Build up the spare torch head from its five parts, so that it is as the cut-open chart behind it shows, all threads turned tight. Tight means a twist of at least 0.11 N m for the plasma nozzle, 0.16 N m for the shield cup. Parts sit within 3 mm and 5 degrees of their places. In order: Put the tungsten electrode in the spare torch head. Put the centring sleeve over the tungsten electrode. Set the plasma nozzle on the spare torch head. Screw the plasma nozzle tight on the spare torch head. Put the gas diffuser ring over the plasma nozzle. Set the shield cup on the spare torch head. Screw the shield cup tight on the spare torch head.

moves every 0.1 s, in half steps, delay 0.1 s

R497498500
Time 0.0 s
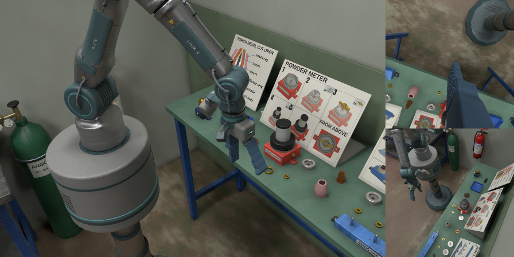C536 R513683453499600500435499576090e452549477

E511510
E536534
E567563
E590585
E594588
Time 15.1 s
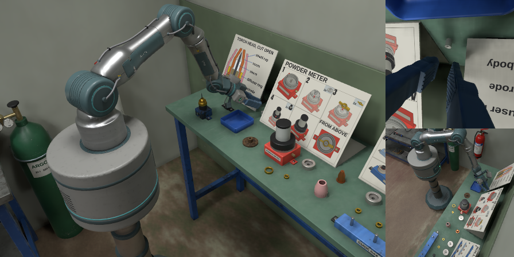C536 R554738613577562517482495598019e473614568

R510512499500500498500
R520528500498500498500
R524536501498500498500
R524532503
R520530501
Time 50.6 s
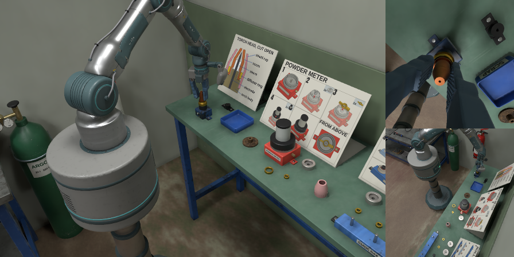C536 R492730619499600500593501462036e457590570

hold
R497498499500496500500
R500496500500486500500
R503496501500470500500
R504496505500436500500
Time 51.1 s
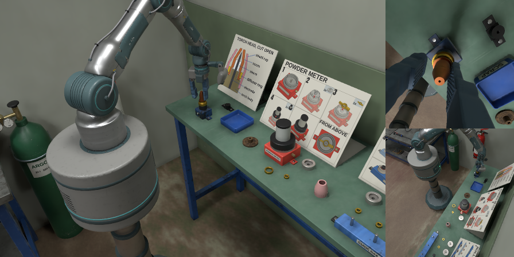C536 R492730620499600500596500473036e457591570

R503498510502402499500
R500498512502388500500
R495498510500386500500
R491496510501384498500
R488496509501384498500
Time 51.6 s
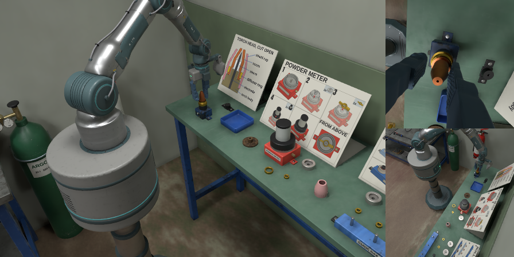C536 R491730623500600500574500567036e457592571

R488496505500386500500
R487498502500386500500
R487498499503386501500
R485496497502384500500
R486496492500384500500
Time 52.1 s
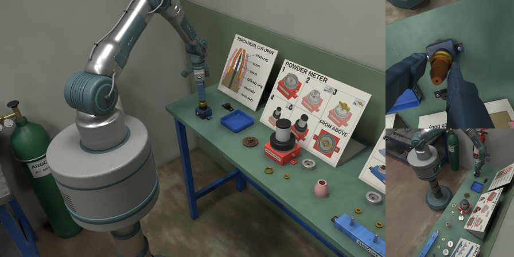C536 R488730624500600500475500597036e455591572

R486498490500386500500
R488498487500386500500
R491498485500386500500
R495496484500384500500
R497496481500384500500
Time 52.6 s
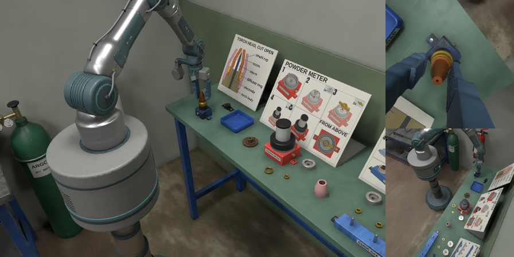C536 R485730622500600500403500523036e454589571

R500496482500386500500
R502498484500386498500
R505498485500384498500
R509498484498384499500
R512496487498386499500
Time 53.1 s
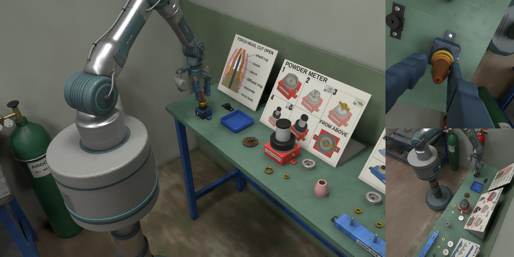C536 R486730618500600500434500424036e455588570

R513498491500386500500
R512498493500386500500
R513498496500386500500
R514496501500384498500
R512496504500390498500
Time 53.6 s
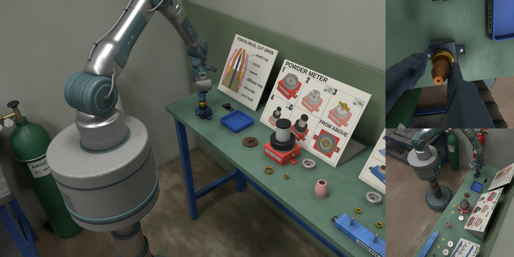C536 R490730617499600500536500407036e457589569

R505496504501426498500
R501498503500464500464
R499498502500488500500
hold
hold
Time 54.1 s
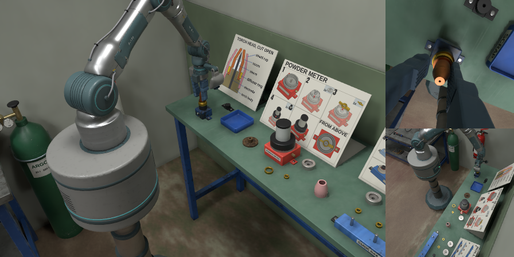C536 R491730618500600499567500426024e457590570

hold
hold
R497496500503508500500
R494496497503550500500
R490498496502596501500
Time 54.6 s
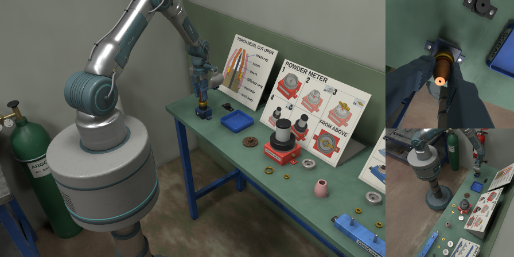C536 R490730618500600499555499417024e457590570

R488498497502616501500
R487498499502620501500
R488498502502620502500
R488498505502620502500
R490498507502622501500
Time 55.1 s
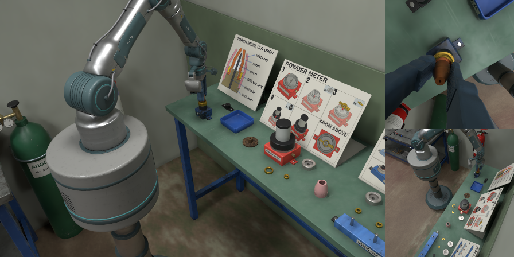C536 R487730618500600499451499413024e455589570

R492498509503622501500
R494498511503620500500
R498498511503620499500
R500498511502622501500
R502498511502622500500
